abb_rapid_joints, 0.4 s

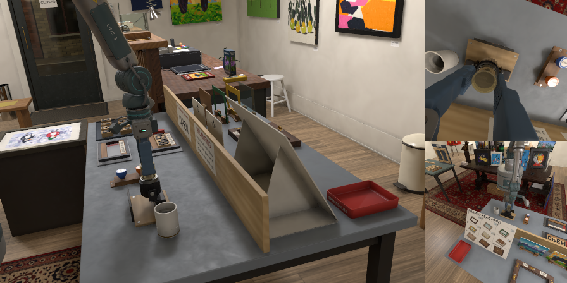R joints -6 53 105 0 21 23, 557 51 128, 1 0 -100, 31 95 0, 41. Torso joints 389. Base. Camera 202 -875 559, 50 79 -36, 83 -55 -7
MoveAbsJ [-5.5,53.1,105.2,-0.1,21.2,23.4], vmax, fine, tool0;
g_MoveTo 41.3;
Set_torso [388.9];
Set_base [0.0,0.0,0.0];

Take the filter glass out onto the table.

MoveAbsJ [-5.6,53.1,105.2,-0.1,21.2,23.5], vmax, fine, tool0;
g_MoveTo 35.5;
